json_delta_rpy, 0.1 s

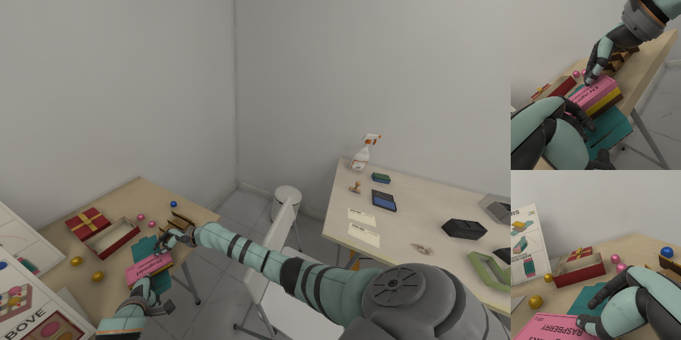R 548 35 43, -7 88 -46, 100 8 0, 5, tips 16 27 104, 13 53 105, 5 36 63. L 437 62 8, 16 -22 -96, -99 -8 -14, 15, tips 14 -20 91, 14 -58 91, 5 -36 63. Base. Camera 117 -49 617, 67 -47 -58, -54 -84 5

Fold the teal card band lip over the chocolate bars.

{"right": {"grip": 0.11}, "left": {"position": {"x": 1.4, "y": 1.0, "z": 3.6}, "rotation": {"roll": 0.1, "pitch": -0.6, "yaw": -0.1}, "grip": 0.17}}
